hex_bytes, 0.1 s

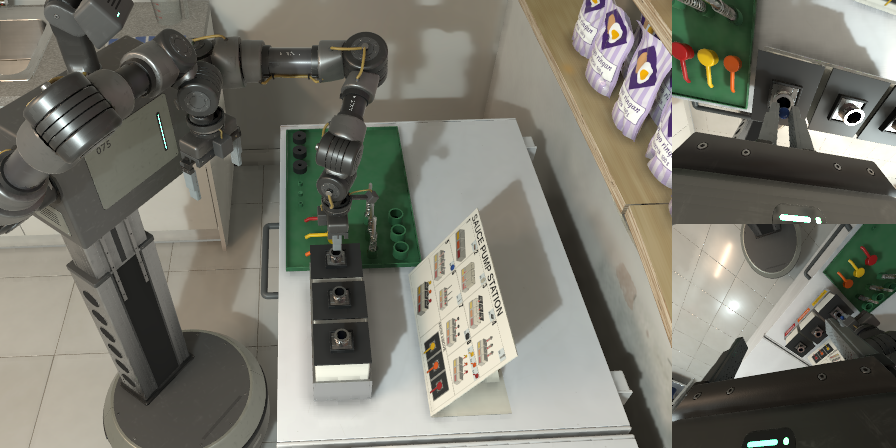R -236 892 944, 0 100 0, 58 0 82, 110. L 4 1200 1037, 0 100 0, 5 0 -100, 15. Base. Camera 1434, 0 74 67, 100 0 0

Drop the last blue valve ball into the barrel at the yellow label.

8008008008008008000008037F8859800800800E24800800800
